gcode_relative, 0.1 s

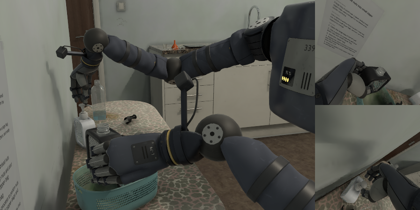R 620 -411 887, -1 0 -100, 49 -87 0, 33, tips 15 25 124, 22 73 125, 4 71 125, -13 69 122, -27 72 109. L 549 39 887, 34 -83 -44, -93 -35 -6, 34, tips 15 -21 124, 21 -71 126, 4 -70 125, -12 -70 121, -27 -88 110. Camera 555 565 1126, -19 -94 -27, -98 20 -3

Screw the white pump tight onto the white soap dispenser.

T1 G91 G1 X-0.7 Y-0.2 Z1.9 A0.0 B0.0 C11.2 S42.1
T2 G91 G1 X0.0 Y0.0 Z0.0 A0.0 B0.0 C0.0 S19.3
